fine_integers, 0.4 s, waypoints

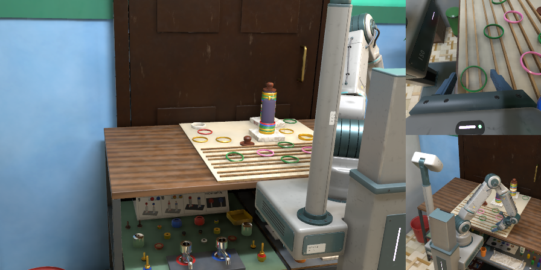R 331 -153 33, 0 71 -71, 100 1 1, 80. Base. Camera -997 682 599, 92 -23 -31, -23 -97 3
33115,-15335,3323,-17447,-17764,-7340,7982,0,0,0

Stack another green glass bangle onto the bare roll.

33117,-15336,2716,-17464,-17775,-7344,7982,-3,0,3
